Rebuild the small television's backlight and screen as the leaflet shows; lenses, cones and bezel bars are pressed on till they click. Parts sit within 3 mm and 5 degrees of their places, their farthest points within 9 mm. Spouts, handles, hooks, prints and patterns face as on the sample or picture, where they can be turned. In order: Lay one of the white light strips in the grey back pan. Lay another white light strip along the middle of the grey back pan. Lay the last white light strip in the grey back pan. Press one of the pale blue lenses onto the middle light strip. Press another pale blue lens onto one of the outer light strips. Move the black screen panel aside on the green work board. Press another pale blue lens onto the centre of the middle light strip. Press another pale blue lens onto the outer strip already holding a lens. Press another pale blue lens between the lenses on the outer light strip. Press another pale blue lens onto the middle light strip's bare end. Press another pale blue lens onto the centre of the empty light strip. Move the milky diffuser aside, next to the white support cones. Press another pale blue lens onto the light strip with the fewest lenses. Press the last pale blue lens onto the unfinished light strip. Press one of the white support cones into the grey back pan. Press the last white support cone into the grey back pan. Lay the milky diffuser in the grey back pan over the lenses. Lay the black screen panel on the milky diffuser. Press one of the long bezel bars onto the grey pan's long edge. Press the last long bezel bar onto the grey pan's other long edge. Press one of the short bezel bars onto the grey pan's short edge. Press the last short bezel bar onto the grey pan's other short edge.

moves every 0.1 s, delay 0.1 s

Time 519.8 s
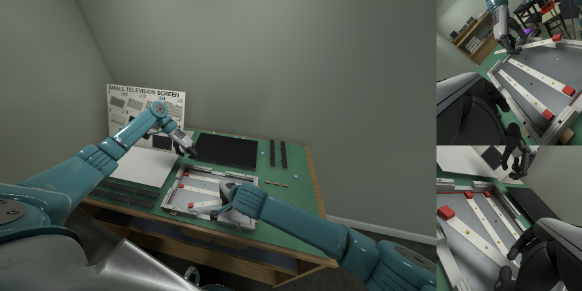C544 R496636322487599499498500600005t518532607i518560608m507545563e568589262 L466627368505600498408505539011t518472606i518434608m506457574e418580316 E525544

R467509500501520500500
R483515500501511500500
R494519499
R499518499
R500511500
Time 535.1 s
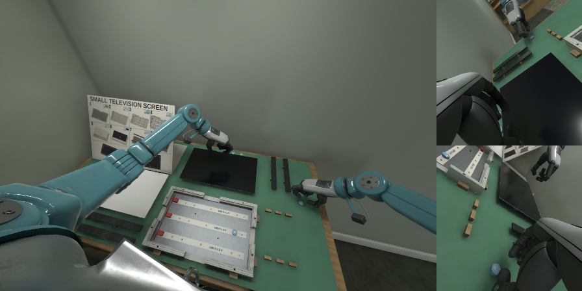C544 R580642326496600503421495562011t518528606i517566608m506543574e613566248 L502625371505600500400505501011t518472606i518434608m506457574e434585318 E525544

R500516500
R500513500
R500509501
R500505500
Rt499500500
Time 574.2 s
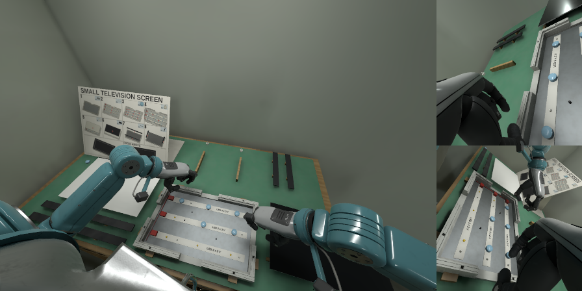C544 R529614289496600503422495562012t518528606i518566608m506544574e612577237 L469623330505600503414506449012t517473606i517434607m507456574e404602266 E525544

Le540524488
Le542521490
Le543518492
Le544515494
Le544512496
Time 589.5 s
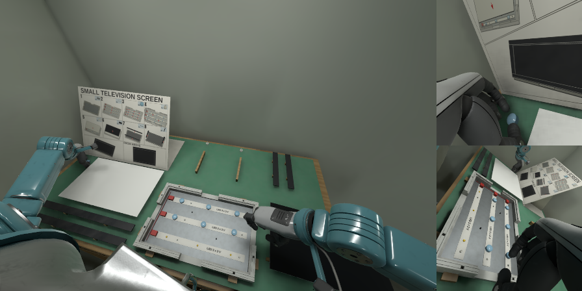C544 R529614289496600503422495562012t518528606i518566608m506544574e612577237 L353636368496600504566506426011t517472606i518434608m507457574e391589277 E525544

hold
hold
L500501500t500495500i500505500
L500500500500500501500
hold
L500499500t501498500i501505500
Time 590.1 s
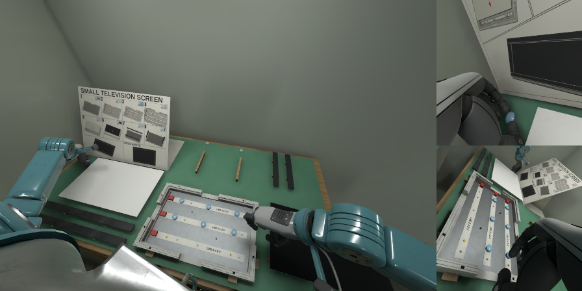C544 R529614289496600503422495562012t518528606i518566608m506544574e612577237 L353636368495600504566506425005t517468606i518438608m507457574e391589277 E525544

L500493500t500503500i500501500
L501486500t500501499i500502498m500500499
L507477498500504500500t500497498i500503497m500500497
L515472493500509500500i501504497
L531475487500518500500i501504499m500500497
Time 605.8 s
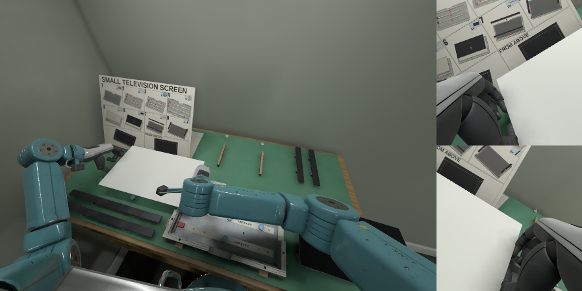C547 R487626323478597512529495596010t517529606i517565608m506544575e563588280 L409626344524597499477505403009t517471606i517436608m506457574e414607260 E509547

R552498489e552501490 L561501488t505500500
R552499489t505500500e551498487 L561501488e523510481
R552499489e551495483 L561500488i500501499e512506480
R552499489t505500499e550493480 L561500488e507505482
R552499490i500499499e550489477 L562500488t505500500e505504486
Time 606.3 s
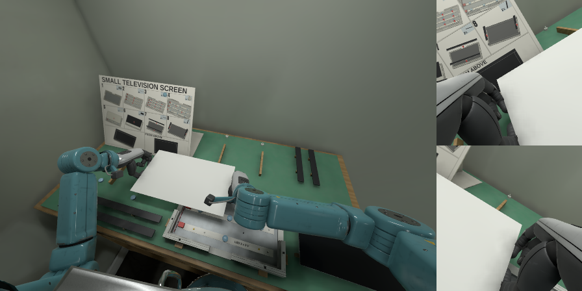C547 R516627317478597512529495596010t517529607i517565608m506544575e592587272 L438626338524597499477504403009t517471606i518436608m506457574e423612252 E509547

R552499490t505499499e549486474 L562500488e505502490
R552498489e547482470 L561500488e507502494
R551498494e543479470 L560500494e508501504
R549499506e536476474 L559499504e508500517
R543499521t505500501e525477484 L553500519t506500501e512498530
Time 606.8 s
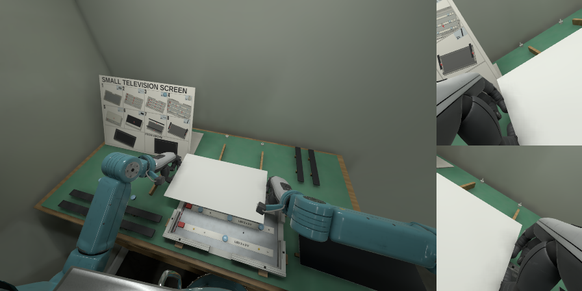C547 R545627314478597511529495596010t517529606i518564607m506544575e616576256 L467626336524597499476504403009t517470606i518436608m506457574e425612253 E509547

R535499535e513481496 L545500533e514494541
R530498544 L539500542e515490546
R528498547 L537499544t506500500i501500500e515486547
R524501542 L534502540i501500500e514485541
R518505534t505500500 L528506532t505500499i501500500e509485532
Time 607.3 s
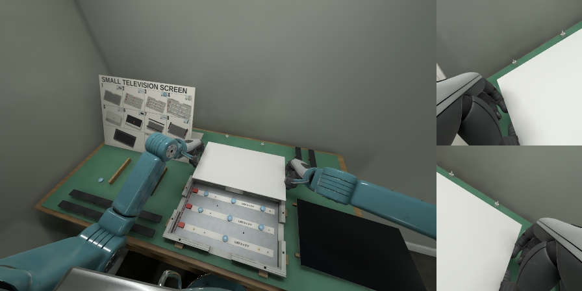C547 R564627334478597511529496596010t518529607i518564607m506544575e621568256 L485627356524597498476504403010t518471607i518436608m506457574e431606275 E509547

R509510522 L520512520i499500500e504490519
R501514510 L511516508e502497506
R496515503i500500501 L506516501
R495511501 L505512499t504500500
R494506501 L505507498
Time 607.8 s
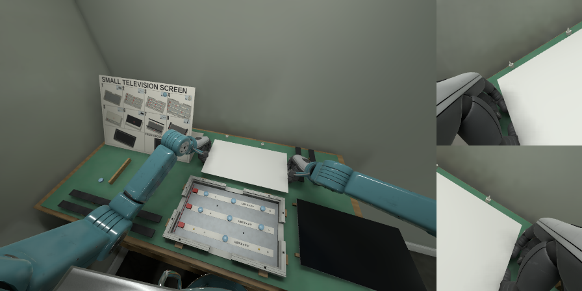C547 R568634340478597511528495596010t518529607i517565608m506544575e619570258 L489634362524597498476504403010t518471606i518435608m506457574e432604280 E509547

hold
Lt504499500
hold
Ri500500499
R496499500t504499500i500502499 L504500499t505502500i500499500
R500500499t504498500 L499500501500500501500i500498500
R505501498 L495500503501500502500
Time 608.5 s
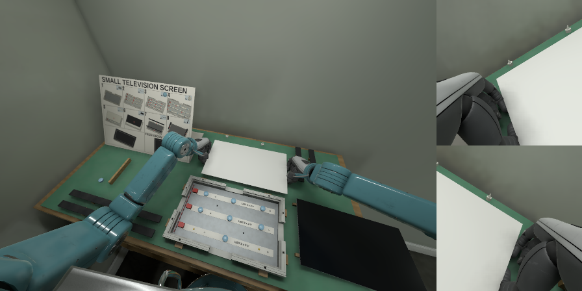C547 R568635340478597511528495596011t519528606i517566607m506544575e619571257 L489634362524597499476505403011t519472606i517435608m506457575e432604280 E509547

R507500498t503498500 L493499503501499504500
R507499498 L493499502501499505500t501501500
R505497499t497500500 L495497501501499504500t498501500
R502495499t496501500 L498495501501500503500t496500500
R500488500 L500486500501500504500
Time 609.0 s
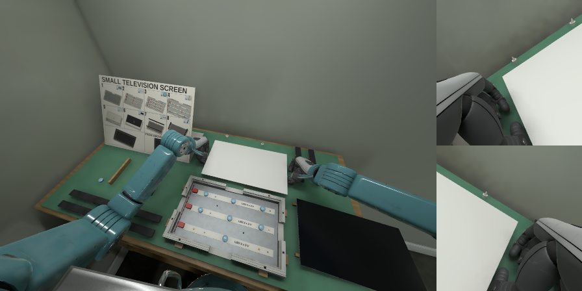C547 R571634339478597511529495596013t519527607i517567607m506544575e620570256 L486633363518598501476505403013t520473606i517433608m506457575e431603281 E509547

R500480500 L500476499502501507500t497499500
R501471500 L498465497503505509500
R500466500 L494460495503510510500
R500470500 L492465495502511508500
R499478500 L493475496501510505500
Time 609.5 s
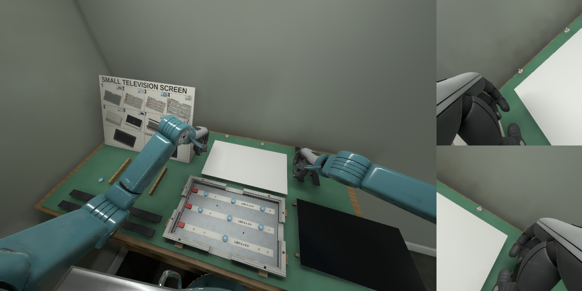C547 R571620339478597512529495596013t518528606i517567607m506544575e623564255 L484616361504600504465505407012t517472606i517433608m506457575e429599287 E509547

R500489500 L497487497501506503500
hold
R501500500 L500500500
Re501496501
hold
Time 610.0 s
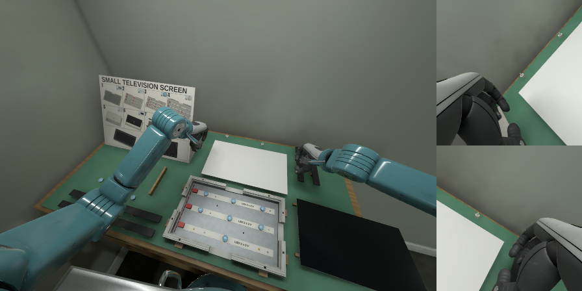C547 R571617339478597511529495596013t518528606i517567607m506544575e623562256 L483613361502600505460505409012t517472606i517433608m506457575e427597288 E509547

hold
hold
B500497495
B500488481
B499478464
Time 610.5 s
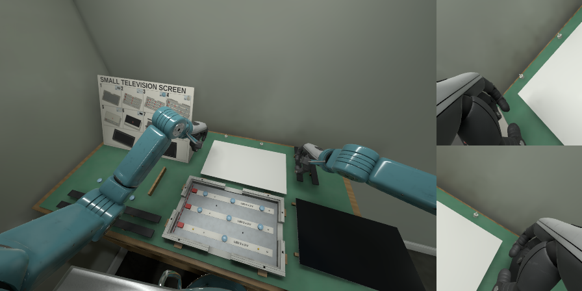C547 R571617339479597511529495596013t518528606i517567607m506544575e625562256 L483613361502600505460505409012t517472606i517433608m506457575e428597288 E509547

B498472453
B498473455
B499480467
B500490484
B501493487
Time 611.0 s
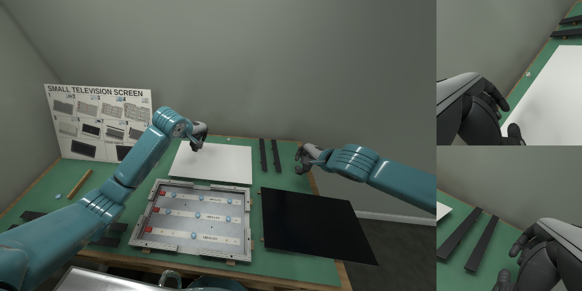C547 R570617339478597512529495596013t518528606i517567607m506544575e623562256 L482613361501600505460505409012t517472606i517433608m506457575e427597289 E509547

B502485473
B503476457
B503472452
B503475459
B502485476
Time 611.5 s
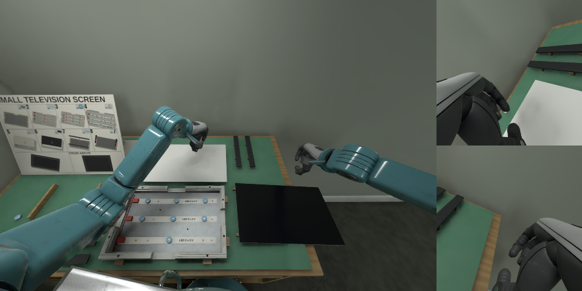C547 R570617339478597511529495596013t518528606i517567607m506544575e623562256 L482613361502600505460505409012t517472606i518433608m506457575e426597288 E509547

hold
hold
hold
hold
hold
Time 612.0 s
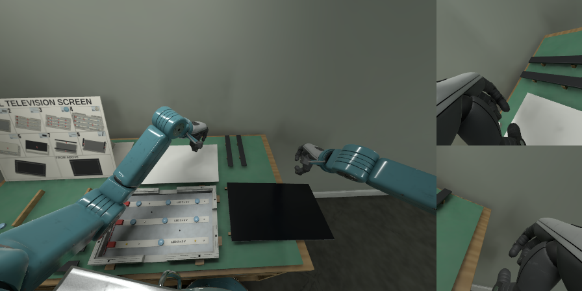C547 R571617339478597511529495596013t518528606i517567607m506544575e623562256 L483613361502600505460505409012t517472606i518433608m506457575e427597288 E509547

hold
hold
E508499
E532496
E565493
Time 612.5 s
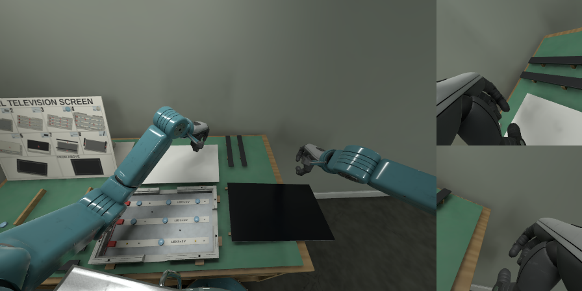C547 R575617336479597512533495594013t518528606i517567607m506544575e624562251 L488613361502600505456505410012t517472606i518433608m506457575e429597291 E512547

E594490
E608489
E602490
E577493
hold
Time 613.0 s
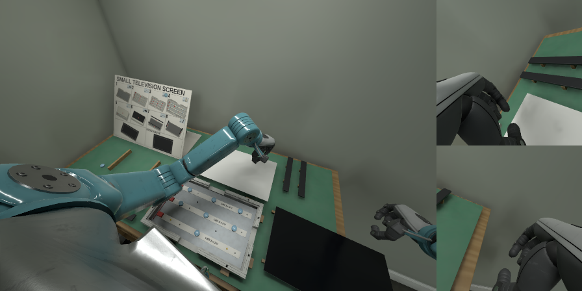C544 R616618286487597521575495566013t518528606i517567607m506544575e617563187 L552614350504600503418505443012t517472606i518433608m506457575e467598318 E541544

hold
hold
hold
hold
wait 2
L488501502i500501500
